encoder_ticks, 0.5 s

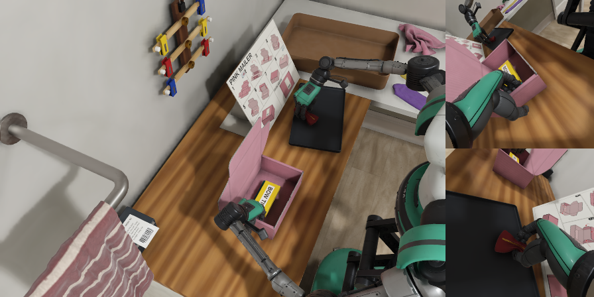R joints 43 72 -52 70 119 -64 -82, 462 -455 33, 0 0 -100, 47 88 0, 16, tips 15 29 124, 23 61 126, 6 60 125, -10 42 56, -22 41 51. L joints 51 28 -46 77 85 -87 -71, 487 95 54, -3 1 -100, 24 97 0, 38, tips 15 -20 124, 21 -73 126, 4 -74 125, -12 -73 121, -27 -76 109. Torso joints 294. Base. Camera 323 652 1195, 26 -56 -79, -93 -38 -4
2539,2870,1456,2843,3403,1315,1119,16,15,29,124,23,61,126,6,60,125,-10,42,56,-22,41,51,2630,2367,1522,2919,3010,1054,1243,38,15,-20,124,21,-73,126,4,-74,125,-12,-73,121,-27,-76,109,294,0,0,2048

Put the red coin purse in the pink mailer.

2599,2921,1446,2899,3408,1276,1175,1,15,38,122,23,54,124,6,54,123,-10,42,56,-21,41,51,2629,2366,1522,2917,3010,1055,1241,38,15,-20,124,21,-73,126,4,-74,125,-12,-74,121,-28,-76,110,295,0,0,2048
